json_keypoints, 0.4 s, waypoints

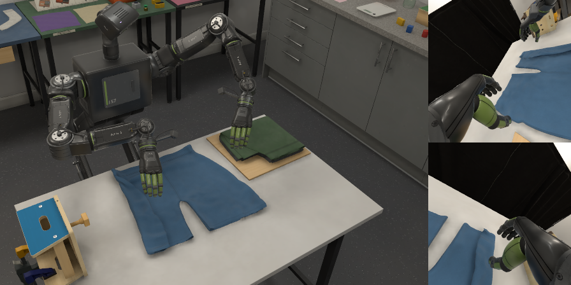R 576 -96 150, 29 -12 -95, 89 -32 31, 55, tips 15 12 124, 21 82 125, 4 82 125, -12 82 122, -27 84 109. L 540 273 196, 17 -17 -97, -69 69 -24, 62, tips 15 -8 125, 21 -85 125, 4 -85 125, -13 -86 121, -28 -88 109. Base. Camera 1663 -645 1315, -64 46 -62, 56 83 5
{"right": {"points": [540.8, -81.7, 263.7, 542.1, -84.2, 138.0, 609.0, -108.1, 161.4], "thumb": [14.9, 11.9, 124.1], "index": [21.4, 81.8, 125.2], "middle": [4.0, 81.6, 125.3], "ring": [-12.3, 82.0, 121.6], "little": [-27.2, 84.1, 109.1]}, "left": {"points": [519.7, 293.0, 312.0, 512.1, 300.7, 185.7, 568.2, 244.4, 205.5], "thumb": [14.7, -8.2, 124.7], "index": [21.0, -85.0, 125.2], "middle": [3.6, -85.1, 125.0], "ring": [-12.5, -85.8, 121.5], "little": [-28.1, -87.8, 109.5]}, "base": [0.0, 0.0, 0.000]}

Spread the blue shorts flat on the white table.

{"right": {"points": [584.4, -49.8, 181.7, 600.1, -67.1, 58.9, 644.2, -111.5, 90.9], "thumb": [14.9, 13.3, 124.1], "index": [21.4, 80.2, 125.2], "middle": [4.0, 80.4, 125.2], "ring": [-12.3, 81.7, 121.5], "little": [-27.1, 83.8, 109.1]}, "left": {"points": [519.9, 293.0, 312.0, 512.1, 300.7, 185.6, 568.3, 244.3, 205.3], "thumb": [14.8, -8.6, 124.7], "index": [21.0, -84.8, 125.2], "middle": [3.7, -85.0, 125.0], "ring": [-12.4, -85.6, 121.5], "little": [-27.8, -87.0, 109.5]}}
